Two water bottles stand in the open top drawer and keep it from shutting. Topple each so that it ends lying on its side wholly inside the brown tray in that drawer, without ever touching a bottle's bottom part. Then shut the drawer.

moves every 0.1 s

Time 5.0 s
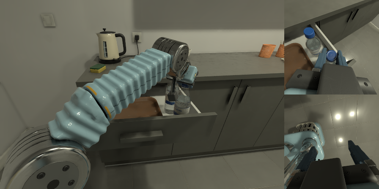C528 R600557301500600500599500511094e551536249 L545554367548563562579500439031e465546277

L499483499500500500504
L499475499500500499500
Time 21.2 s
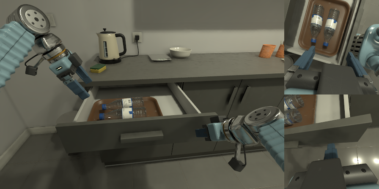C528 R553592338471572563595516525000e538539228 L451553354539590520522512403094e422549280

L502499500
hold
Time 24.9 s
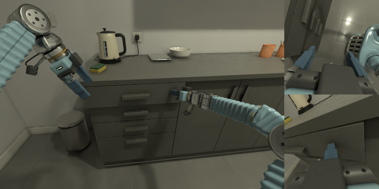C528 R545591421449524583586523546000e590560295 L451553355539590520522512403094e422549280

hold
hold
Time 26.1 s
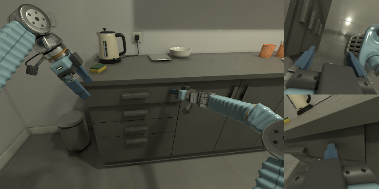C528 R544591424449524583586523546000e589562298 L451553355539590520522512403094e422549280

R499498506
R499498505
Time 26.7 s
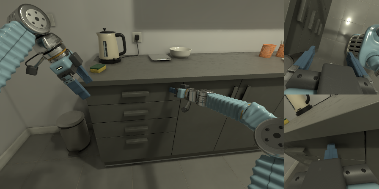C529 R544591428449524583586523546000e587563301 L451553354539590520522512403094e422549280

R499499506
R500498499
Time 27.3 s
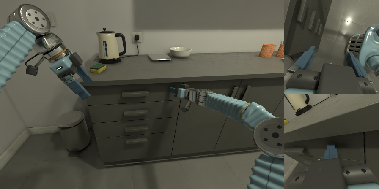C529 R544591428449524583586523546000e587563301 L451553354539590520522511403094e422549280

hold
R499498497
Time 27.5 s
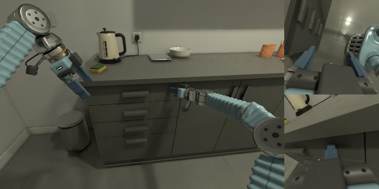C529 R544591428449524583586523546000e587563301 L451553354539590520522512403094e422549280

R500498487
R502496475500500500540
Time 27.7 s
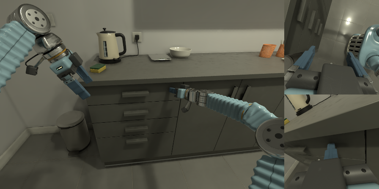C529 R544591426449524583586523546000e588563300 L451553354539590519522511403094e422549280

R505494460500501500540
R505493451500500500540
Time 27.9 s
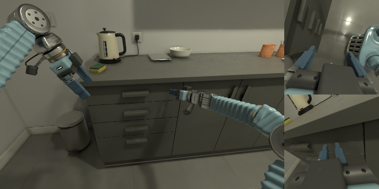C529 R545590418450523583586523545029e590560294 L451553354539590519522511403094e422549280

R505494449500500500540
R505494452500499500540
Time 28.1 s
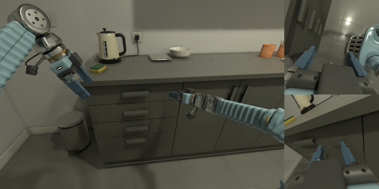C528 R546589411450523583586523545051e593556286 L451553354539590519522511403094e422549280

R503495464500500500540
R501497476500500500529
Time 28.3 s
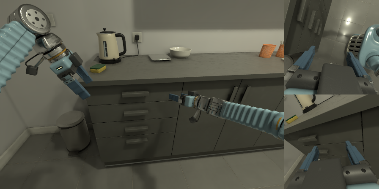C528 R547588403450523583586523545087e592553279 L451553355539590520522511403094e422549280

hold
R500499495
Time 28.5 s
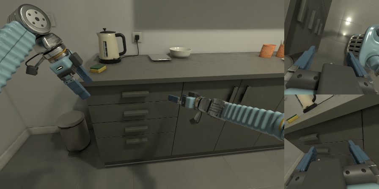C528 R547589401450524583586523545094e591551277 L451553355539590520522511403094e422549280

hold
hold
hold
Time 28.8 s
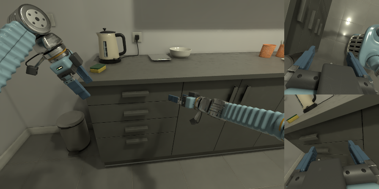C528 R547589401450524583586523545094e591551277 L451553355539590520522511403094e422549280

hold
R499497498
hold
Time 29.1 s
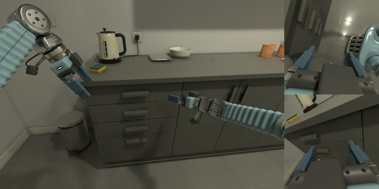C528 R547588401450524583586524545094e591551277 L451553355539590520522512403094e422549280

hold
hold
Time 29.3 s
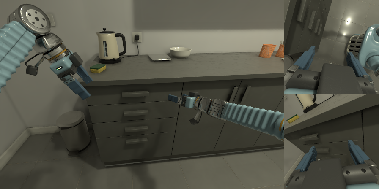C528 R547588401450524583586524545094e590551276 L451553355539590520522512403094e422549280

hold
hold
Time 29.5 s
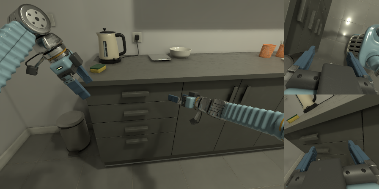C528 R547588401450524583586524545094e591551276 L451553355539590520522512403094e422549280

hold
hold
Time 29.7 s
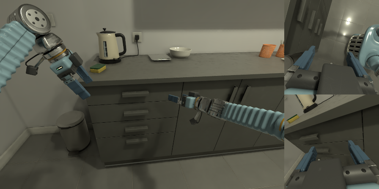C528 R547588401450524583586524545094e591551276 L451553355539590520522512403094e422549280

hold
hold
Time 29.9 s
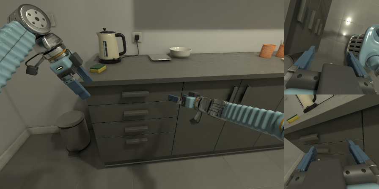C528 R547588401450524583586524545094e591551276 L451553355539590520522512403094e422549280

done
